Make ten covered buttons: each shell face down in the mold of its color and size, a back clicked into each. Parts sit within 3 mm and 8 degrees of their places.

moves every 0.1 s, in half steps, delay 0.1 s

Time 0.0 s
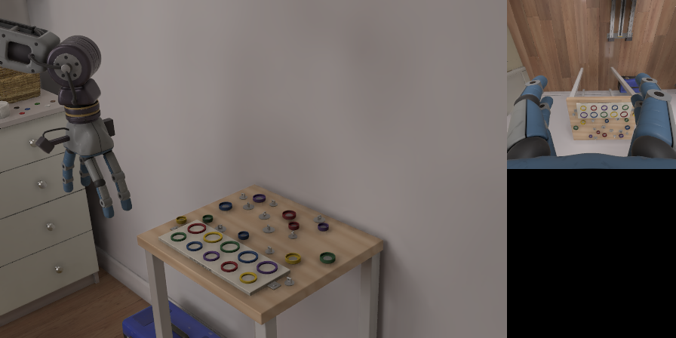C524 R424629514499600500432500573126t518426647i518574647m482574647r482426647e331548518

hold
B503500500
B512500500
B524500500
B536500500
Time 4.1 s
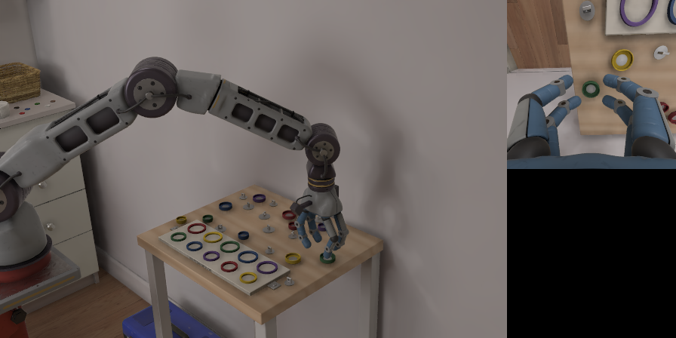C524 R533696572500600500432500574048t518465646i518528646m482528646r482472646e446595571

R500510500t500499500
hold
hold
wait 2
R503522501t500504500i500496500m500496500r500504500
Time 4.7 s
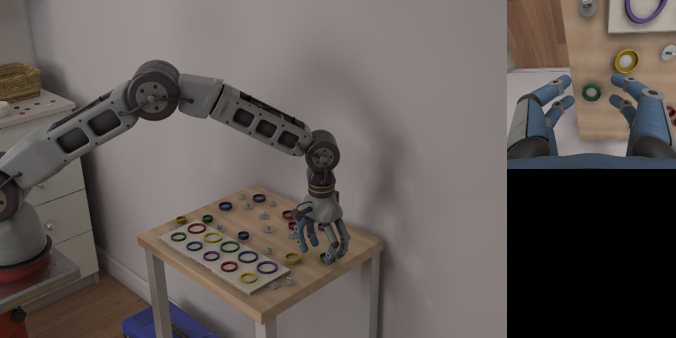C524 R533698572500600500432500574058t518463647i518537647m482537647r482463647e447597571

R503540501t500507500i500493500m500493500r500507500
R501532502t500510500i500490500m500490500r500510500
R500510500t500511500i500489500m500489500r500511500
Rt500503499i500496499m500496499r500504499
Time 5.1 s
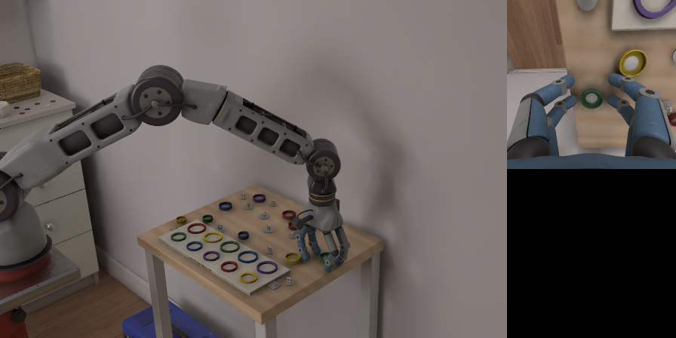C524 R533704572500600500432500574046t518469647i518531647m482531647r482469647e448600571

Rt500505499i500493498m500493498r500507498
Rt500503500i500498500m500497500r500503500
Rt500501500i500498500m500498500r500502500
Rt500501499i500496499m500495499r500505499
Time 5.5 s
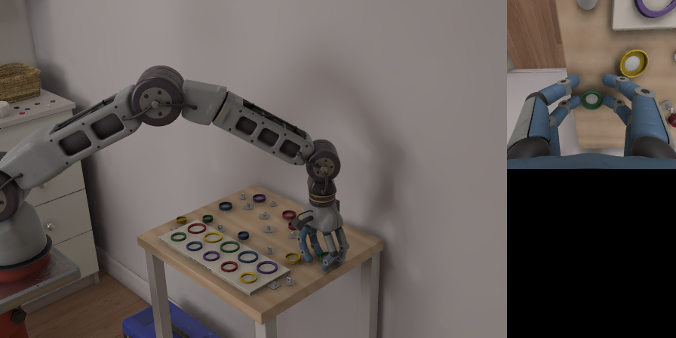C524 R533704572500600500432500574031t518477646i518523646m482525646r482475646e449600571

R498496501t500501499i500496499
R492482502t500503499i500495499m500493498r500507498
R480468506
R456462511t500502500
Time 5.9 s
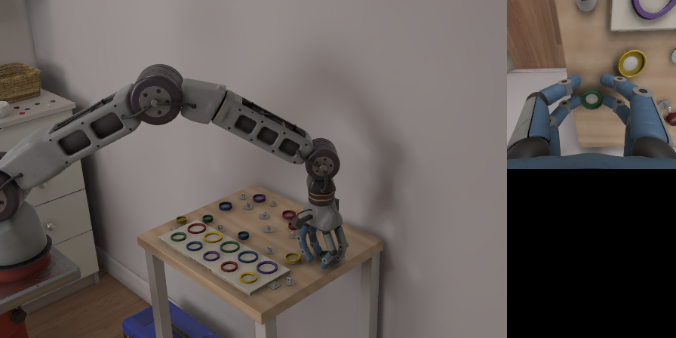C524 R533703572500600500432500574026t518478645i518520645m482524646r482476646e448598571

R434462516
R414468521
R403478525
R396484526
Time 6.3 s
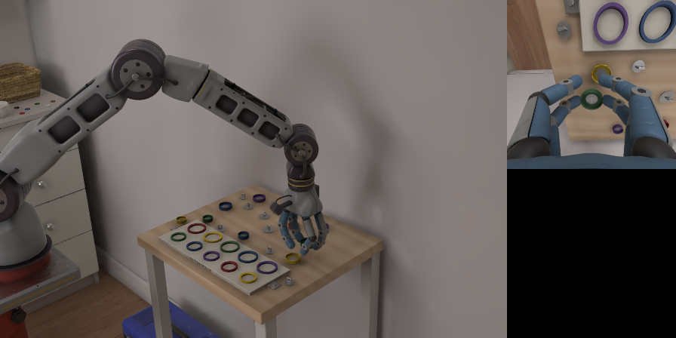C524 R519695576500600500432500574022t518480645i518518645m482524646r482476646e438584573

R396490526
R396498526
R398502525
R403508525
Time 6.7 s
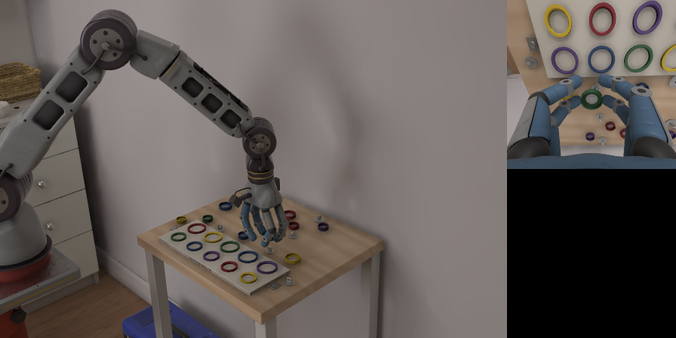C524 R497693581501600500432500574022t518480645i518518645m482524646r482476646e424569576

R410514521
R430522518
R454524512
R478518505
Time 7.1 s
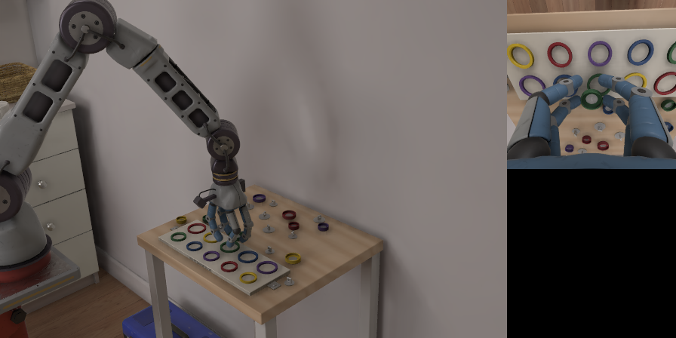C524 R478696586501600500432500574022t518480645i518518645m482524646r482476646e415562578

hold
hold
hold
R501510502
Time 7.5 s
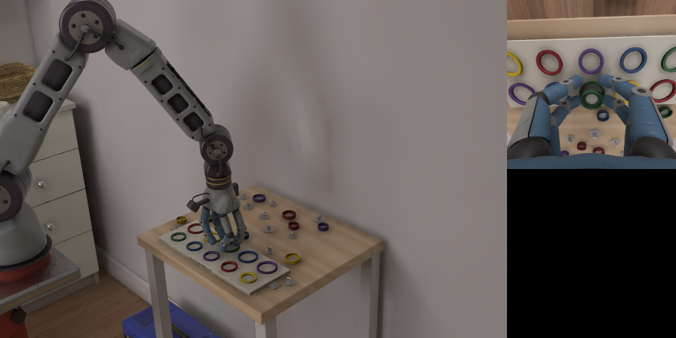C524 R475698587500600500432500574022t518480645i518518645m482524646r482476646e415562579

R501518502
R500514500
hold
hold
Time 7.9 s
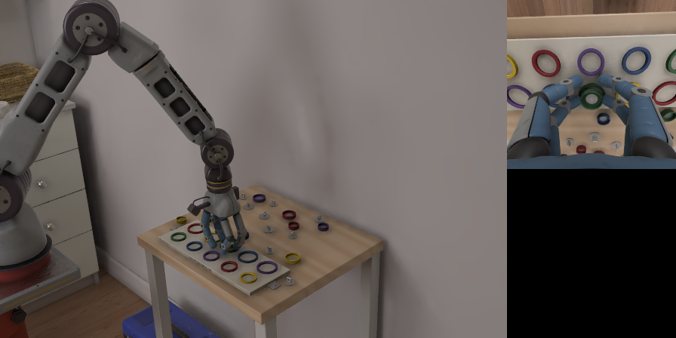C524 R475700587500600500432500574022t518480645i518518645m482524646r482476646e417563579

hold
R500502500t500499500i500501500m500495499r500505499
R500504500t500495501i500506501m500500499r500500499
Rt500490501i500512501m500506500r500494500
Rt500489501i500513501m500507500r500493500
Ri500509501m500508501r500493501
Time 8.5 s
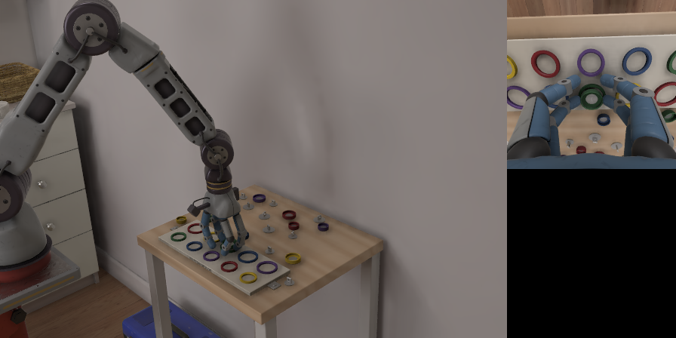C524 R475701587500600500432500574032t518475646i518523646m482526646r482474646e417564579

Rm500504501r500496501
R501496502i500502500
R504482507t500499500i500502500m500501500r500499500
R509468513
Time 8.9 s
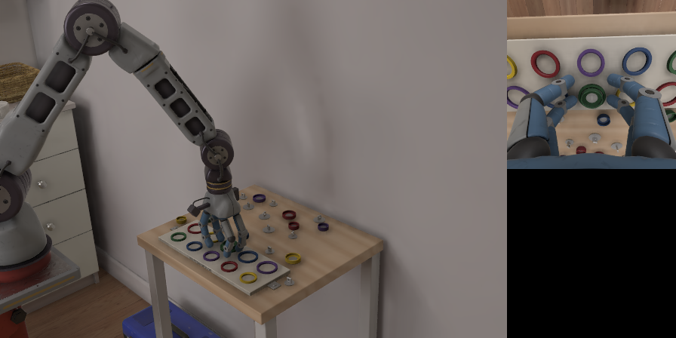C524 R475701587500600500432500574048t518468646i518531647m482532647r482468647e417563579

R519464528
R528470542
R536480553
R543490561
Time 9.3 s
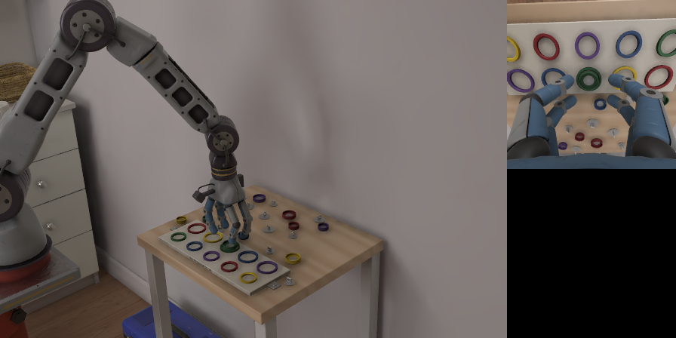C524 R479694593500600500432500574050t518467646i518533646m482533647r482467647e415562581

R543506561
R537518555
R526526538
R515528521
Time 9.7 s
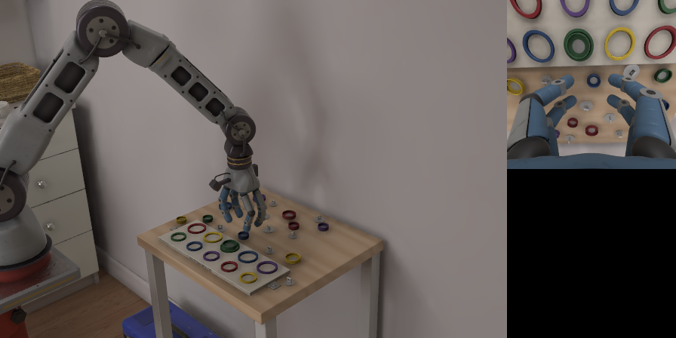C524 R488694605500600500432500574050t518467646i518533646m482533647r482467647e421567588

R507518510
R502506504
hold
hold
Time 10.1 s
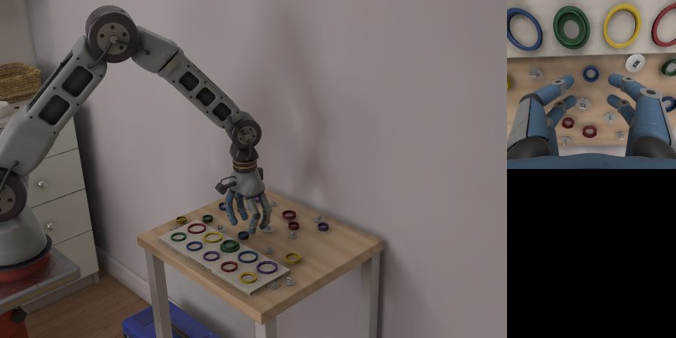C524 R490698608500600500432500574050t518467646i518533646m482533647r482467647e424571590

hold
R499522498t500501500i500499500m500498500r500502500
R499542498t500505500i500495500m500495500r500505500
R500532500t500508500i500492500m500491500r500509500
R500510500t500510500i500489500m500489500r500511500
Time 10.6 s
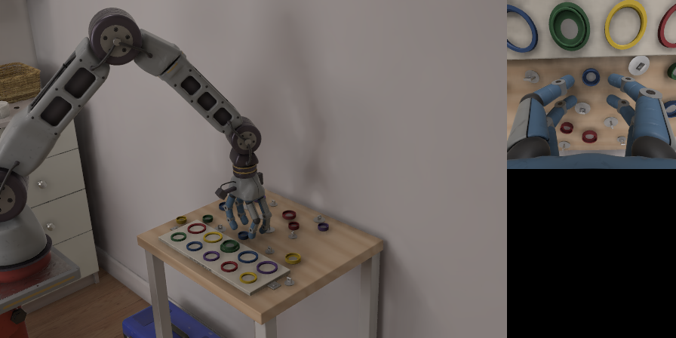C524 R489703608500600500432500574047t518469646i518532646m482531647r482469647e426573590

Rt500511500i500489500m500489500r500511500
Rt500503500i500495499m500495499r500506499
Ri500499500m500499500r500501500
Rt500499500m500498500r500502500
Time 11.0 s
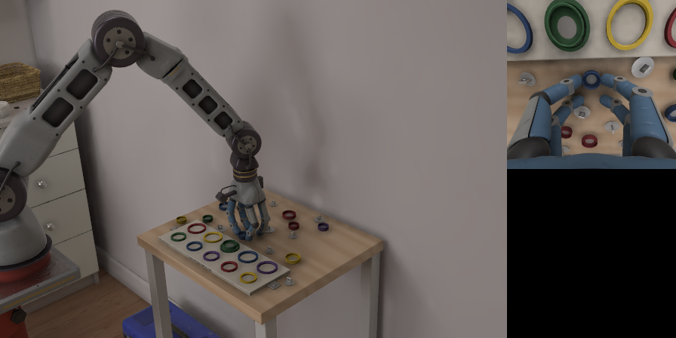C524 R489704608500600500432500574026t518480647i518521647m482520647r482480647e426573591

Rt500504499i500496499m500496499r500504499
R500496500t500506498i500494498m500494498r500506498
R495482498
R487464493t500504499r500503499
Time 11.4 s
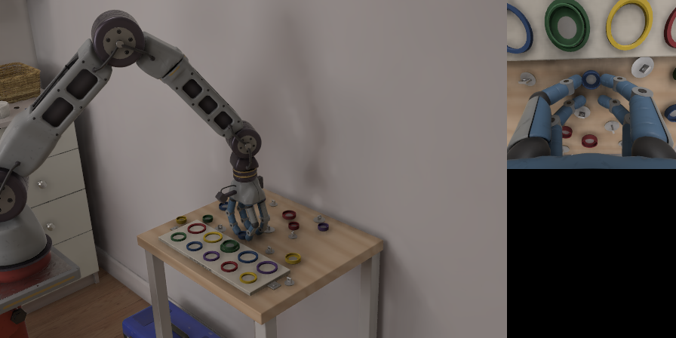C524 R489704608500600500432500574025t518480646i518520646m482517646r482484646e426573591

R468456485
R445458476
R425466468
R417480464
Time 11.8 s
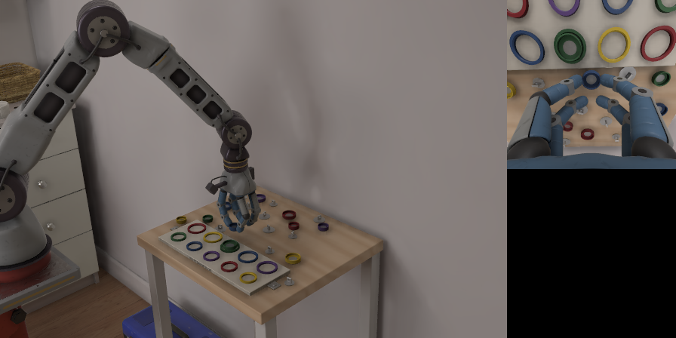C524 R482695605500600500432500574024t518480646i518520646m482514645r482486645e418566588

R414496463
R419510465
R440522475
R463530485
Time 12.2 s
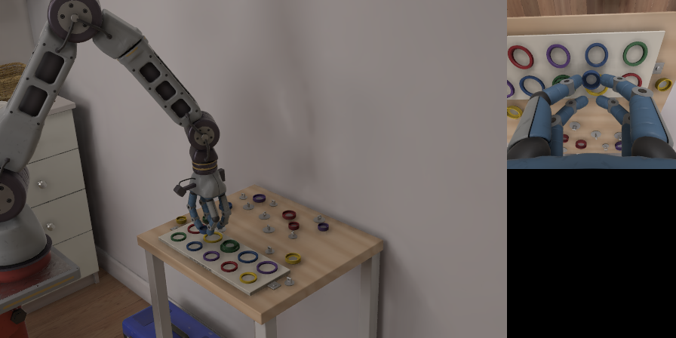C524 R464694597500600500432500574024t518480646i518520646m482514645r482487645e407557583

R483520493
hold
R500500500
hold
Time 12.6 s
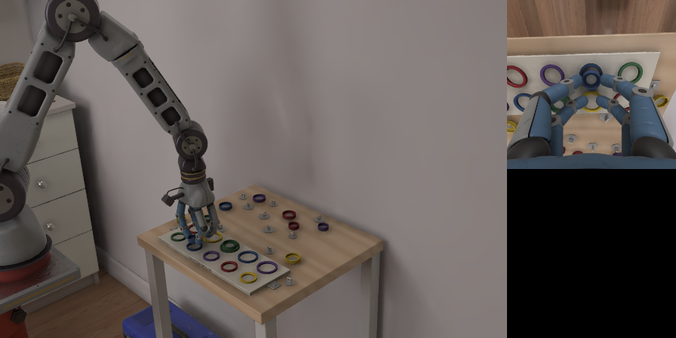C524 R459698595500600500432500574024t518480646i518520646m482514645r482487645e407557583

R500502500
R500510500
R500518500
R502514499
hold
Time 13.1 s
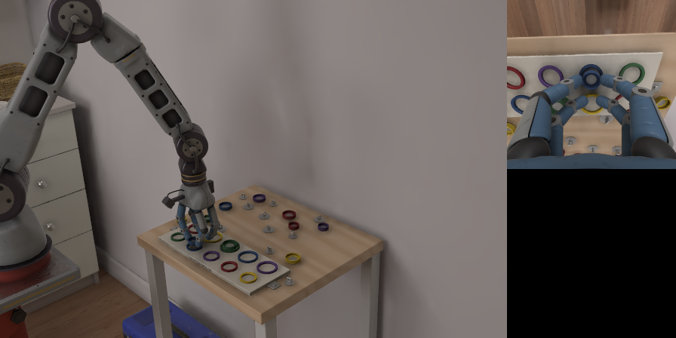C524 R459700595500600500432500574024t518480646i518520646m482514645r482487645e409558583

R500500500
hold
Rt500503499i500496499
R500502500t500501500i500499500
Rt500499500i500501500
R500502500m500501500r500499500
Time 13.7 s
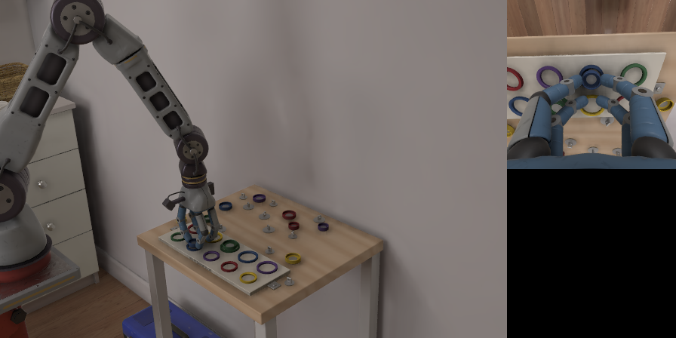C524 R459701595500600500432500574025t518480646i518521646m482514645r482487645e409559583

Rt500499500i500501500m500502500r500498500
Rt500499500i500502500
Rt500497500i500504500m500504500r500496500
Rt500494500i500509501m500509501r500491501
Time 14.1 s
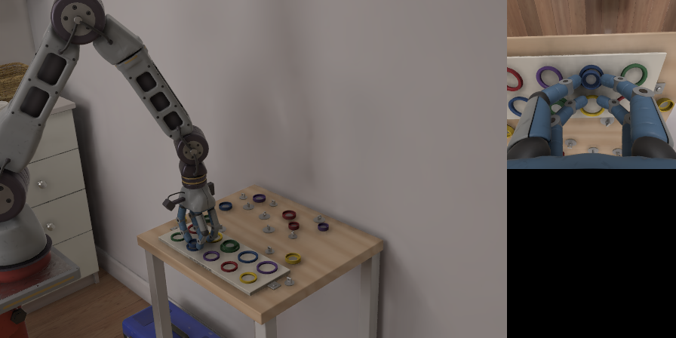C524 R459701595500600500432500574027t518478646i518521646m482516645r482485645e409559583

Ri500510501m500509501r500490501
Rt500497500i500504501m500508502r500491502
R501498502r500495501
R501484511t500497500i500502500m500506501r500494501
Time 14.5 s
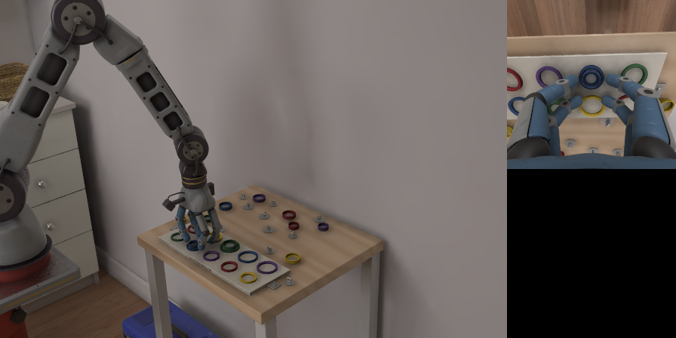C524 R459701595500600500432500574041t518473647i518530647m482525646r482476646e410559583

R505470522t500493500i500506500m500508500r500492500
R511466548t500491500i500508500m500510500r500490500
R516472571r500492500
R519478589
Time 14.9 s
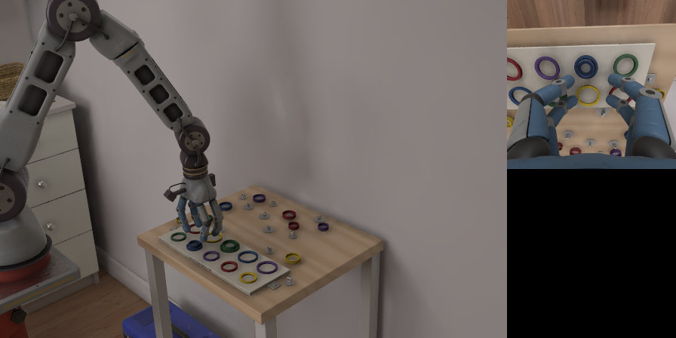C524 R461696601500600500432500574052t518466647i518534647m482533647r482467647e406557585

R521486599
R522496605
R522502605
R520510600
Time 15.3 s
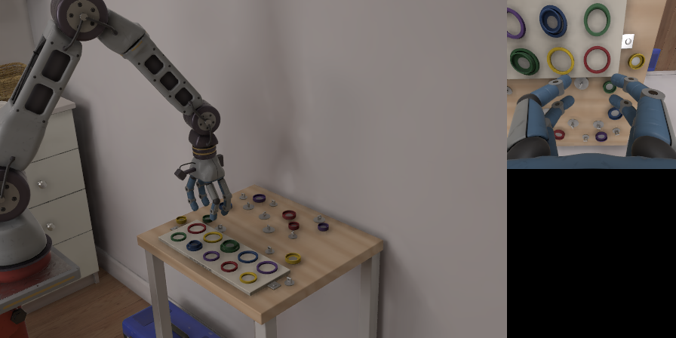C524 R465693622500600499432500574058t518463647i518537647m482537647r482463647e407560595

R519516589
R514524567
R509528545
R505518522
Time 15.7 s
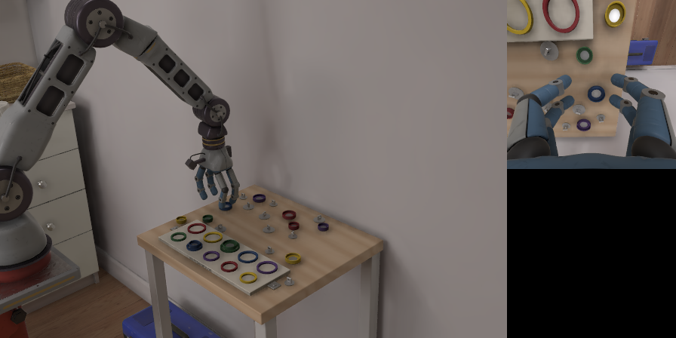C524 R469696641500600499432501574058t518463647i518537647m482537647r482463647e412567606

hold
hold
hold
hold
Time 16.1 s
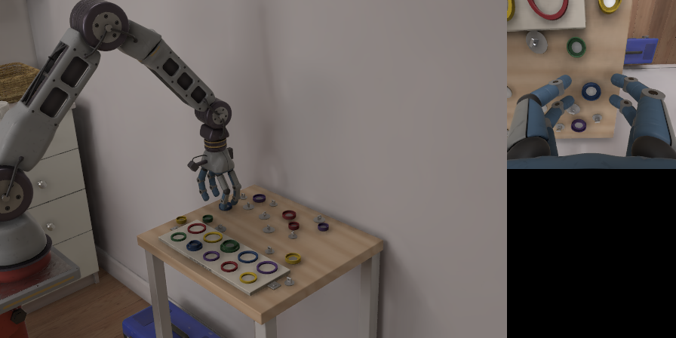C524 R470698643500600500432500574058t518463647i518537647m482537647r482463647e413569608

hold
R500524500t500503500i500496500m500496500r500504500
R500542500t500507500i500493500m500493500r500507500
R500532500t500510500i500490500m500490500r500510500
Rt500511500i500489500m500489500r500511500
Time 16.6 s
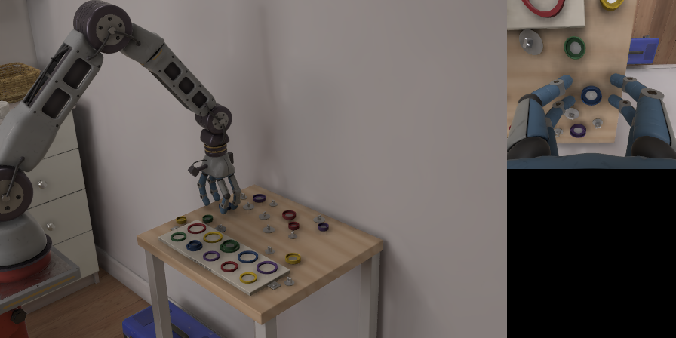C524 R470703643500600500432500574052t518466647i518534647m482534647r482466647e415571609

Rt500503499i500496499m500496499r500504499
Rt500504499i500493498m500493498r500507498
Rt500502500i500498500m500498500r500502500
Rt500500501i500499500m500499500r500501500
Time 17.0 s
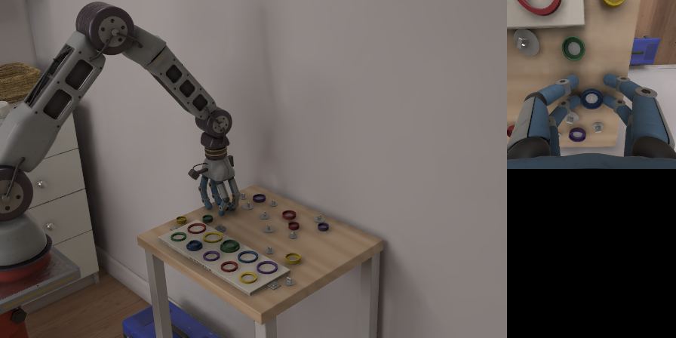C524 R470704643500600500432500574035t518474646i518525646m482525646r482474646e416571609

Rt500501499i500497499m500495499r500505499
R501498497t500501499
R502484490t500504499i500495499m500493499r500507499
R505470479
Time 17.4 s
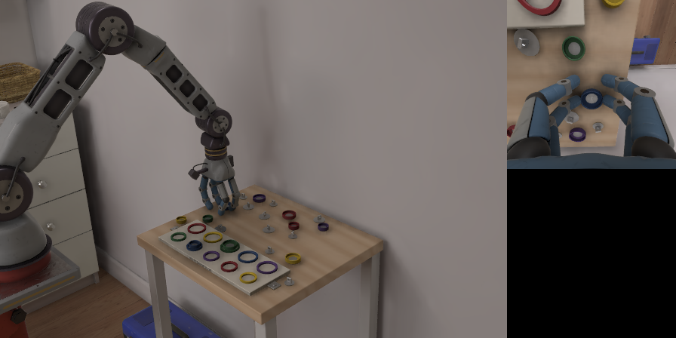C524 R470704643500600500432500574029t518477645i518521645m482525646r482475646e416571609

R511464456t500502500
R516466434
R519470414
R523478405
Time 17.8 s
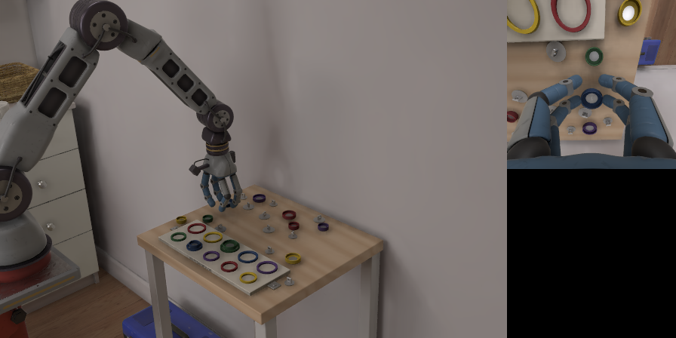C524 R472697634500600500432500574023t518479645i518518645m482524647r482475647e414567603

R525484400
R525490400
R524494398
R524498398
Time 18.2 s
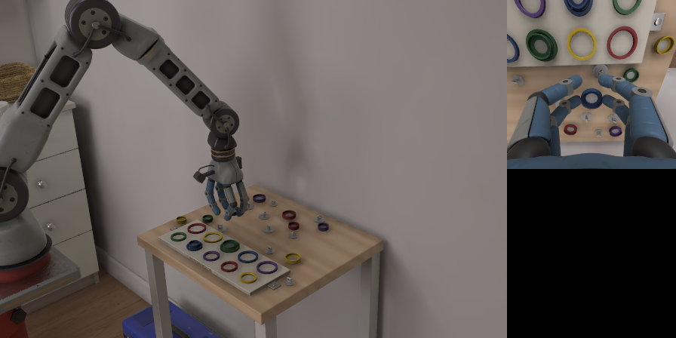C524 R477693613500600500432500574023t518479645i518518645m482524647r482475647e414563591

R524500398
R523504401
R523510405
R521516413
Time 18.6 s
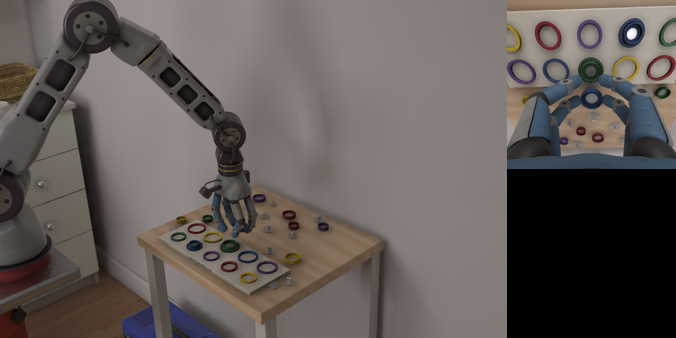C524 R482693591500600501432499574023t518479645i518518645m482524647r482475647e417563580

R516522431
R512524453
R506516477
hold
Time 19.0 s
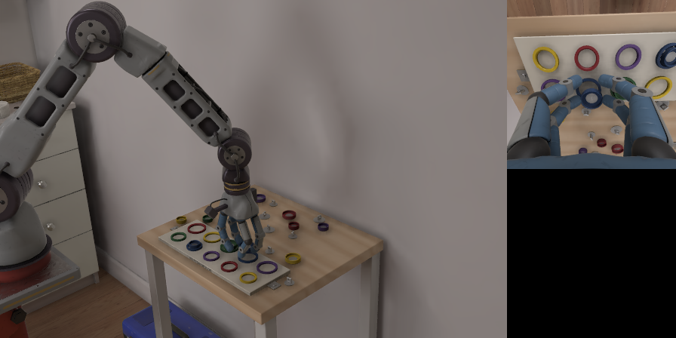C524 R486697575500600500432500574023t518479645i518518645m482524647r482475647e421566573

hold
hold
R501510502
R501518502
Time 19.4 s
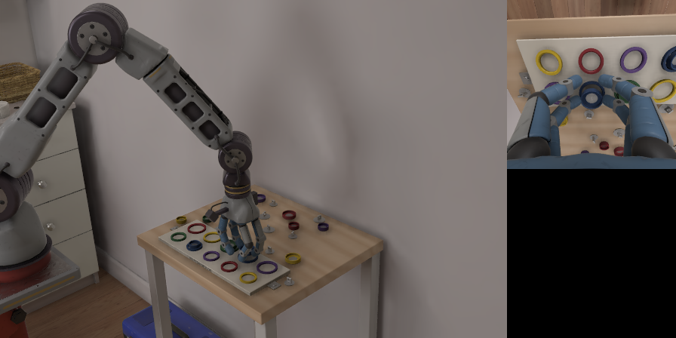C524 R486698574500600500432500574023t518479645i518518645m482524647r482475647e421566572

R500514500
hold
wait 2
R500502500t500499501i500501501m500495499r500505499
R500504500t500495500i500506501m500500499r500500499
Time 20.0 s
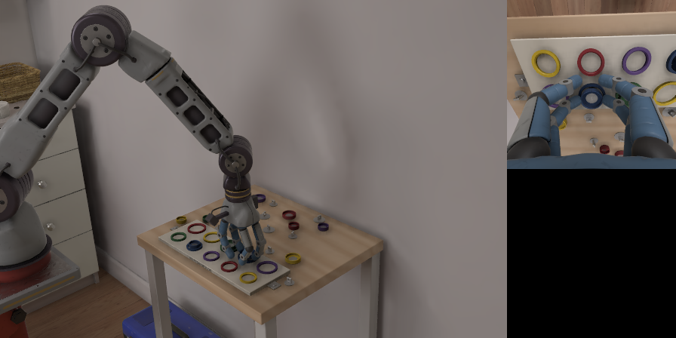C524 R486701575500600500432500574023t518479645i518518645m482524647r482475647e423568572

Rt500491501i500512502m500506500r500495500
Rt500490501i500512501m500508500r500493500
Ri500509501m500508501r500493500
Rr500496500
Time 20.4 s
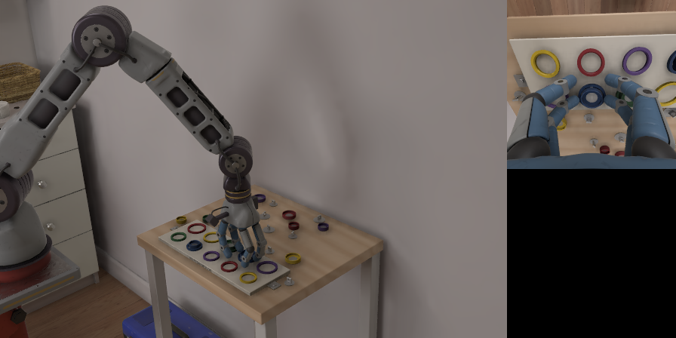C524 R486701575500600500432500574044t518470647i518529646m482530646r482470647e423568572

Rm500501500
R501498502t500499500i500502500m500501500
R505484509i500501500
R514470520500502500500
R529466539500510500500
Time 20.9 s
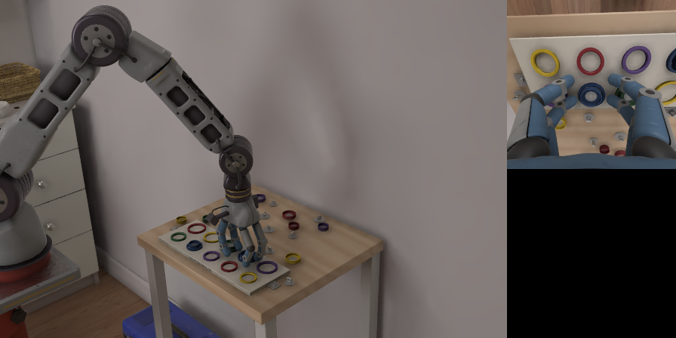C524 R487700575500600500432500574049t518468647i518533647m482532647r482468646e423567573

R541470558500518500500
R551478573500522500500
R560486582500522500500
R562496585500522500500
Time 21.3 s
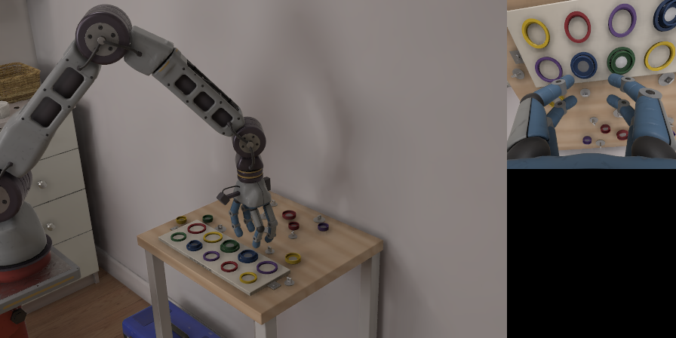C524 R495693587500600500441500581049t518467647i518533647m482533647r482468646e424569579

R561502584502522499500
R559510580502522499500
R553516574502524499500
R540526556500524500500
